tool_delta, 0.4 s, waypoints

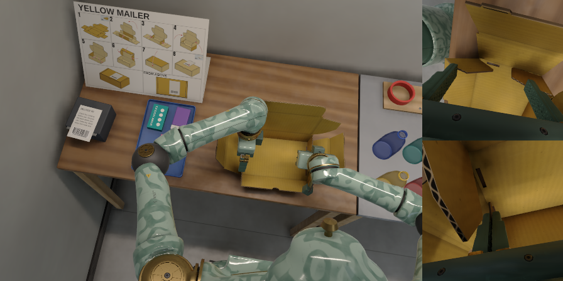R 330 1141 392, 7 85 52, -99 0 14, 2. L 109 1089 381, -3 98 -17, 11 17 98, 103. Base. Camera 1179, 1 93 36, 100 -1 0

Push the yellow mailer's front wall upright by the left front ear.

R503499503500502500498 L498498506499499499501 B500500500
